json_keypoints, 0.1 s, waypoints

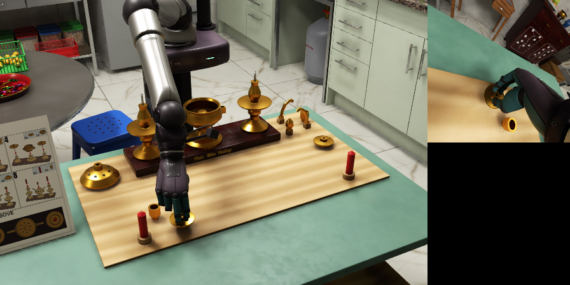R 754 -237 53, 0 0 -100, 95 -32 0, 12, tips 14 33 124, 25 59 126, 6 61 125, -10 40 61, -21 40 55. Base. Camera 1680 -517 809, -80 32 -50, 38 92 -3
{"arm": {"points": [753.7, -237.0, 172.7, 738.4, -231.5, 52.7, 768.7, -242.0, 52.7], "thumb": [14.0, 32.8, 124.2], "index": [24.8, 58.9, 126.0], "middle": [6.2, 60.8, 124.9], "ring": [-9.7, 40.1, 61.0], "little": [-21.3, 39.9, 54.6]}, "base": [0.0, 0.0, 0.000]}

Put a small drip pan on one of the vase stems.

{"arm": {"points": [691.0, -236.1, 223.8, 681.7, -233.2, 103.8, 700.9, -239.8, 103.9], "thumb": [16.6, 50.1, 118.7], "index": [22.3, 48.4, 122.4], "middle": [6.0, 54.5, 122.2], "ring": [-9.7, 40.6, 57.5], "little": [-21.3, 41.0, 52.3]}}
